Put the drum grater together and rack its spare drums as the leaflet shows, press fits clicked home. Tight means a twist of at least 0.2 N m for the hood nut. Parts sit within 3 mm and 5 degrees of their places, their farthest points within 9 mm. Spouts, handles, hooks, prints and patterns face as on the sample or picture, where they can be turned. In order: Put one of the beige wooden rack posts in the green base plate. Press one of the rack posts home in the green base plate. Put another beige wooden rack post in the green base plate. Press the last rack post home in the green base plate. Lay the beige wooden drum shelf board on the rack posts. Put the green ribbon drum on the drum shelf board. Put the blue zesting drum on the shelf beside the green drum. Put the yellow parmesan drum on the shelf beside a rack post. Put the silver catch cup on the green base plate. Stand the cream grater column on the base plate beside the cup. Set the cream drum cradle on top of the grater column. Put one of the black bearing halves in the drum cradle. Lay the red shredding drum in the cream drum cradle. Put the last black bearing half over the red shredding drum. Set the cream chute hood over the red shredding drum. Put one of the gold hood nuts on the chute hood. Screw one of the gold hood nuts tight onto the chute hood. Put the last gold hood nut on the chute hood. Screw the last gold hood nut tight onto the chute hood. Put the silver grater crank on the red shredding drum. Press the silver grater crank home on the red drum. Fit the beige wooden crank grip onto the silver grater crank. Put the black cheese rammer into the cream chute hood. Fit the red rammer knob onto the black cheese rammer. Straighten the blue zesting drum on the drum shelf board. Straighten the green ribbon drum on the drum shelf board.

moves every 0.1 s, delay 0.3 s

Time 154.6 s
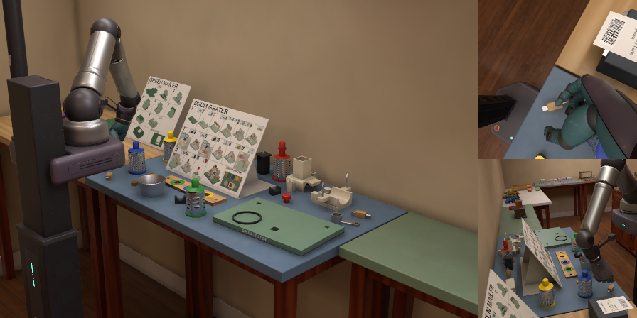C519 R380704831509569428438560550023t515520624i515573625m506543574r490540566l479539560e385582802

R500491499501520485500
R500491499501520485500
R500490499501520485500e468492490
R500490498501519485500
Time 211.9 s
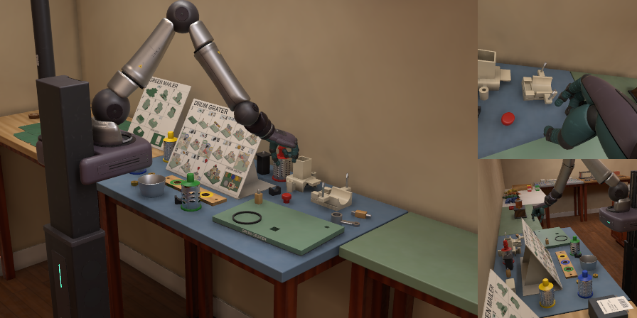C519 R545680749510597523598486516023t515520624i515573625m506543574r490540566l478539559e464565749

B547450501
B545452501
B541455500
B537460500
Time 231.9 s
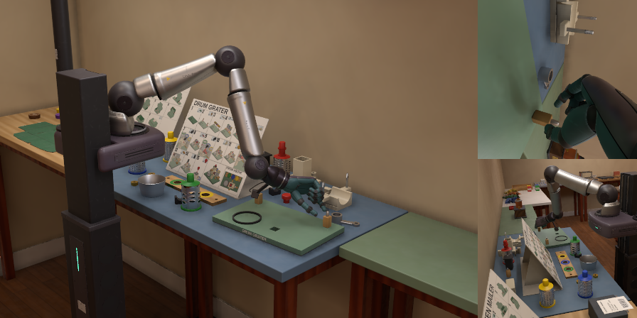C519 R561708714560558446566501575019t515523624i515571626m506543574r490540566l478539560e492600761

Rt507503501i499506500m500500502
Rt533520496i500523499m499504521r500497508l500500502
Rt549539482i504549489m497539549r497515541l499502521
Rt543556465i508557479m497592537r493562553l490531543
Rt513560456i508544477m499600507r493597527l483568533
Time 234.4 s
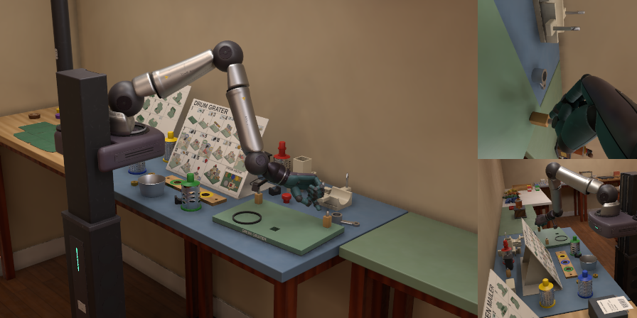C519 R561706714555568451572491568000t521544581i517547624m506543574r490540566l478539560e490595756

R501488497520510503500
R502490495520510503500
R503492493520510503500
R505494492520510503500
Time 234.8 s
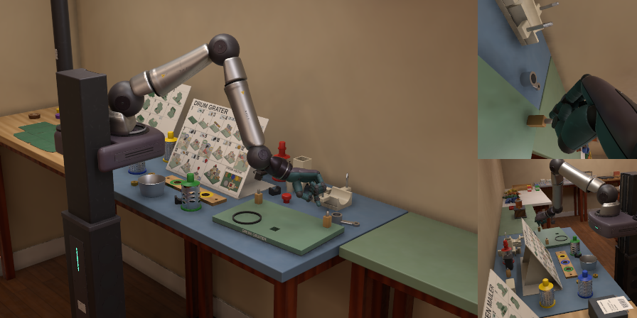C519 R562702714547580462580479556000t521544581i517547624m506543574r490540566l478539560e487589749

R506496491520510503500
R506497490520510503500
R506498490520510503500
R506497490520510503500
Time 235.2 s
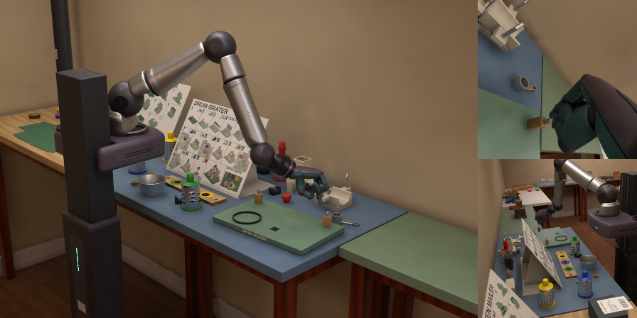C519 R563700712541588476587471541000t521544581i517547624m506543574r490540566l478539560e485587741

R506497490520510503500
R506495490520510503500
R505495491519510503500
R504497493517508502500
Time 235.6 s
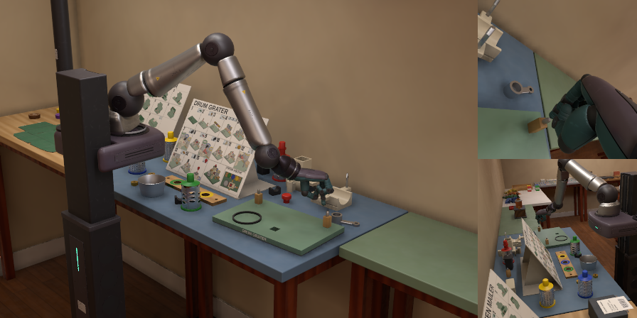C519 R565700710536593493591467523000t521544581i517547624m506543574r490540566l478539560e483587732

R502502494513507501500
R501506496509504501500
R500507499
R499505500502501500500
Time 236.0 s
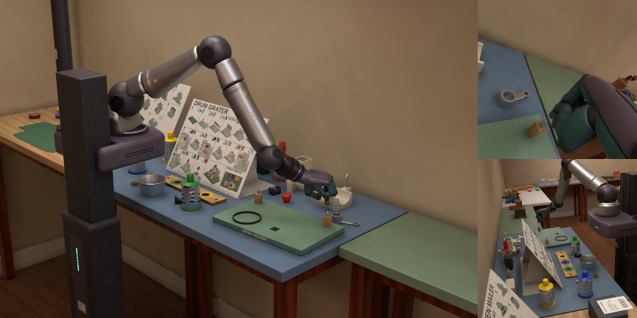C519 R567700708533594508594466507000t521544581i517547624m506543574r490540566l478539560e482589725

hold
hold
hold
hold
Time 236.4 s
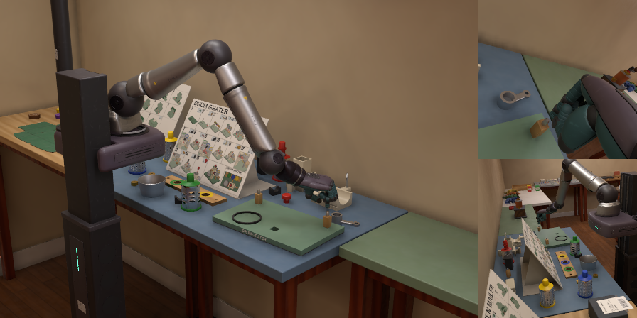C519 R567702707533594511594467504000t521544581i517547624m506543574r490540566l478539560e482591724

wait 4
R498500501
R498503501
R498506501
R499508500
R499508500
R499508500
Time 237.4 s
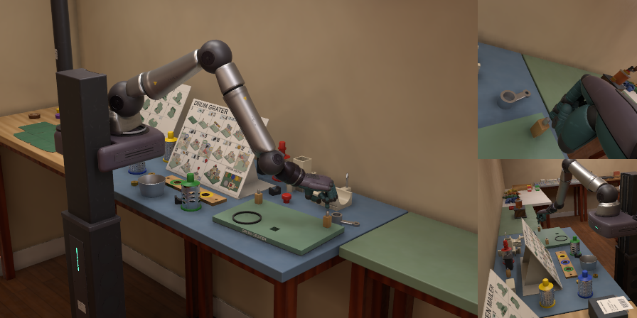C519 R567702708533594511594466504000t521544581i517547624m506543574r490540566l478539560e482591724

R499507500
R498510500
R498512500
R498515500i500501500
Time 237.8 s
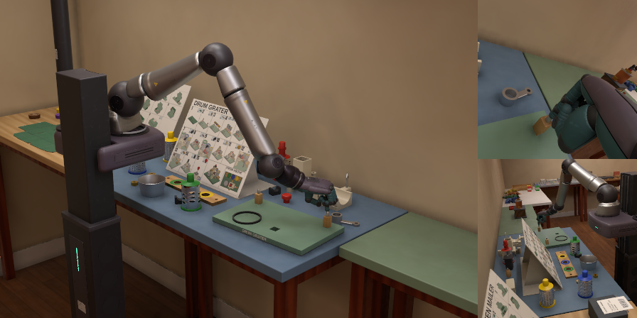C519 R567705708533594511594466504000t521544581i517547624m506543574r490540566l478539560e483593723

R498517500i500502501
R498520500
R498522500
R498524500i499504501
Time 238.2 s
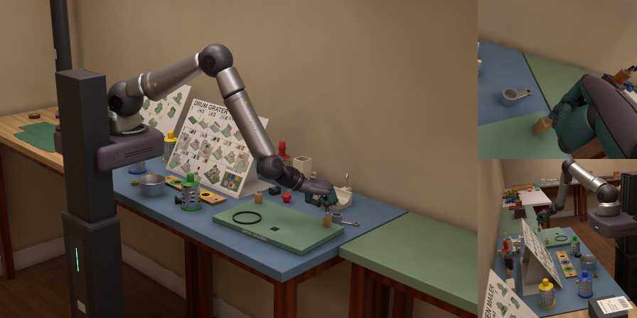C519 R567705708535593511593465504000t521544581i518546624m506543574r490540566l478539560e484594723

hold
hold
R498525500i499505502
Ri499506502
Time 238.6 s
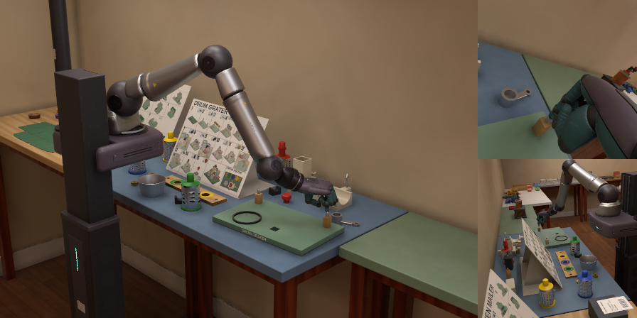C519 R568705708536593512593463504000t521544581i518546624m506543574r490540566l478539560e484595723

Ri499505502
hold
R498524500
R497514501
R496499501i499506502
R496488502i499506502
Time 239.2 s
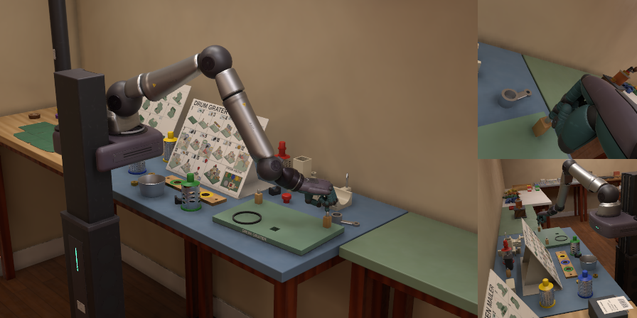C519 R567705708536593512593463504000t521544581i518546624m506543574r490540566l478539560e484595723

R498478501i499504501
R500473501i499501500
R498477501i500497499
R498485501
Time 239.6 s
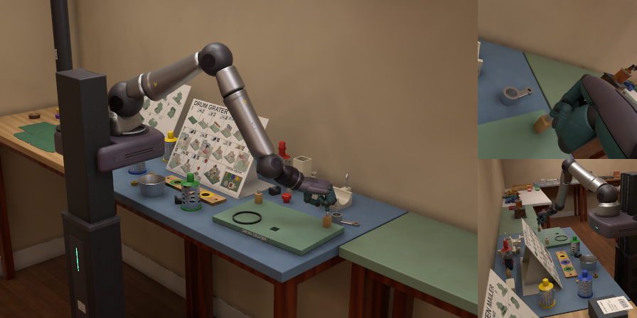C519 R567703708533594511594466504000t521544581i517552626m506543574r490540566l478539560e482591724

Ri500497499
hold
Ri500499500
hold
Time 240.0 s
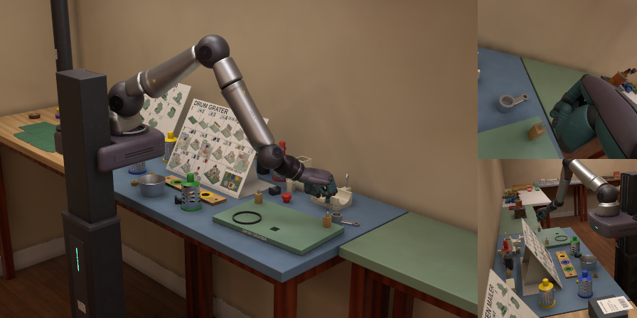C519 R567697708533594511594466504000t521544581i517549625m506543574r490540566l478539560e480587725

hold
Ri500501500
Rt499500511i499512503m499500507
Rt497488533i500532505m499505526
Rt495462542i503546501m499529544
Rt495449530i505543496m499553541
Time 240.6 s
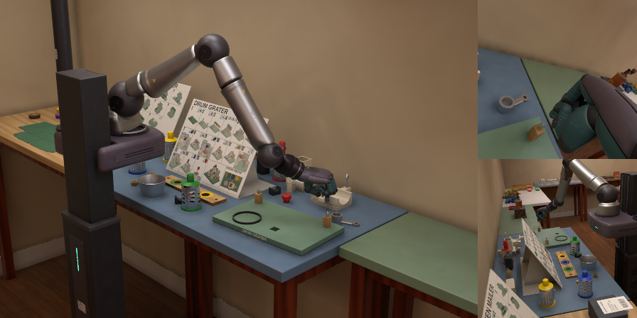C519 R567697708533594511594466504000t521544583i517551625m506543576r490540566l478539560e480587725

Rt497456511i506529495m501555524l501500500
Rt499476499i505516496m503534505
Rt500491498m502516500
Rt500497499
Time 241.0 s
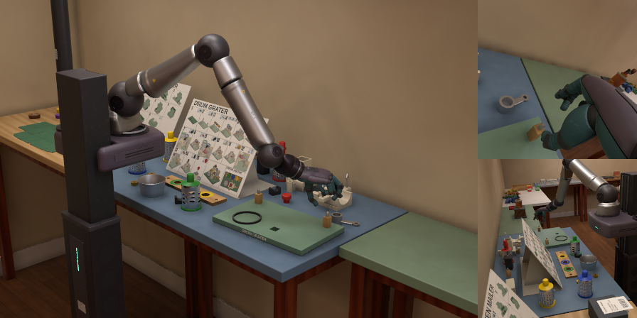C519 R567697708533594511594466504082t515497625i521598627m505590625r490540566l478539560e480587725

hold
Rm500501500
hold
hold
R496499503500502500500t500508501i500497500m500495500
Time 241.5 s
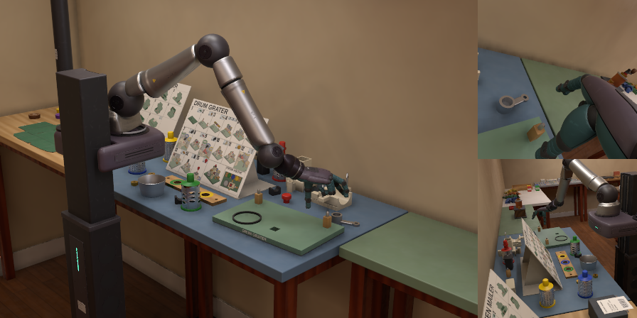C519 R567697708533594511594466504096t515488623i524603625m507606625r490540566l479539560e480587725

R491498507501505501500t500510501m500489500
R483497514502510501500i500498500
R475496520502515502500i500502499m500495500
R468496526503519502500i500503498m500498500
R463496529503522503500i500504498
R461496530503524503500t500503501i501508498
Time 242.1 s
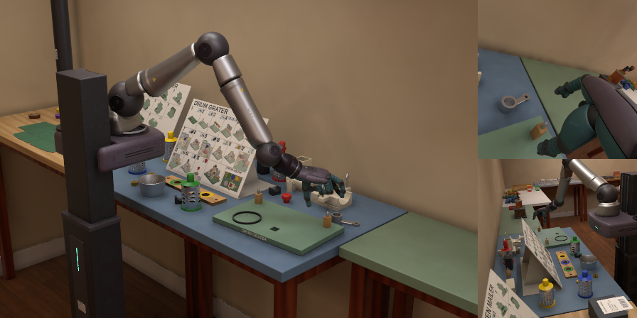C519 R564696711533594510594467497083t515498624i523595627m507596625r490540566l479539560e479583729

R460496531503524503500t500508501i501505499m500497500r500500498l500500499
R460496531503524503500t499500500i501503498m499500500r499500500l501500500
R460495531503524503500t500497500m500501500l500500501
R460495530503524503500i500498499r500500501l500500501
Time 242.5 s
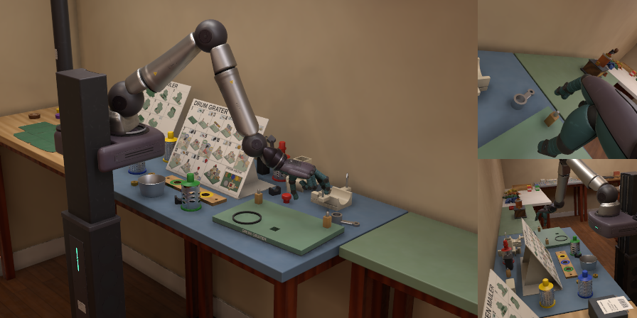C519 R553695720532594506592470473083t515499624i523599627m507595625r490540566l479539560e478575746

R460495531504525503500t500499500i500498500
R461495531504525503500t500500499i500497500
R461495531504524503500t500500499
R461496531503524503500
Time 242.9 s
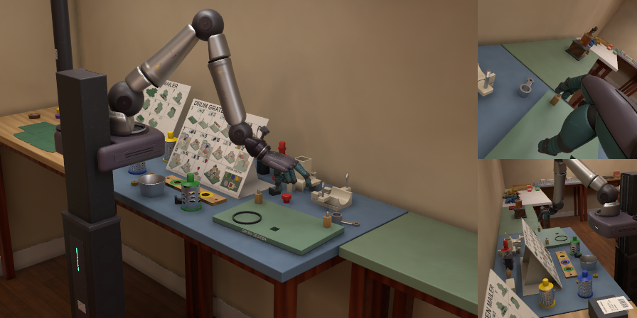C519 R540694730530595501582475449084t515498625i524598625m506596625r490540566l479539560e474571766

R462496530503524503500
R468496526503520503500t500500501e459515577
R475497521502516502500e462520569
R482497516502512501500e465523560
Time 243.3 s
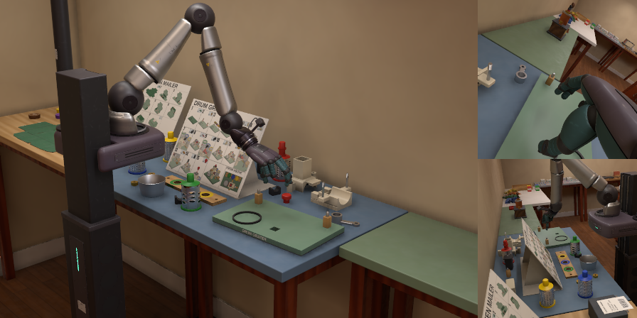C519 R527693740526596497565480427082t515498624i524595625m507596625r490540566l479539560e464570789

R486497514502510500500e470517543
R484498515502511501500e480499515
R479499518503514501500e491479484
R473501520503517502500e498470469
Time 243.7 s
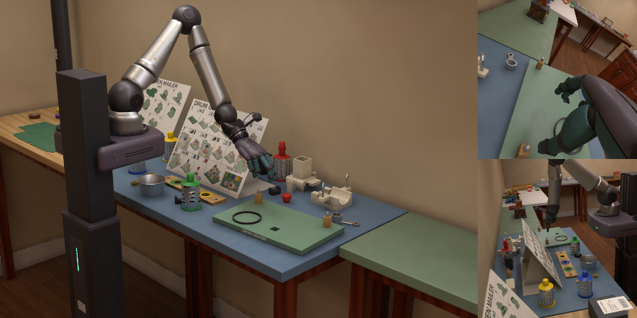C519 R518692746523597495551483416082t515498625i524595625m507596625r490540566l479539560e452576809

R470504521503519503500e501474469
R468506523503520504500e501483478
R466509526504521504500
R464510528504523504500
